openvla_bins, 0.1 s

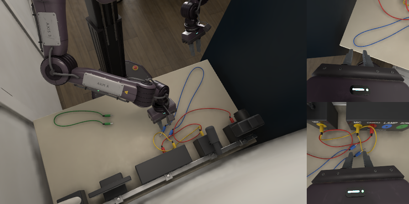R 51 99 923, 16 66 73, -86 46 -23, 30. L 213 -255 1060, 25 69 68, -78 56 -29, 30. Base. Camera 975, 8 -37 -92

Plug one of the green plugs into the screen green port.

120 125 133 136 124 115 71 128 128 128 128 128 128 70 128 128 128
